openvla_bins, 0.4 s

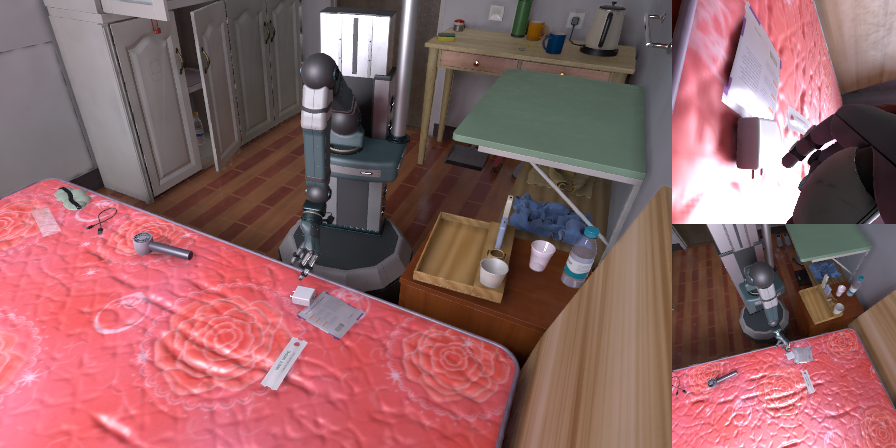R -114 131 1354, -53 80 27, 33 49 -81, 47, tips 15 4 125, 15 89 126, 7 43 74. Base. Camera 906, 1 -82 -57

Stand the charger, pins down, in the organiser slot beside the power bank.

125 127 118 132 180 116 115 128 128 128 128 128 128 128 128 129 128 128 128
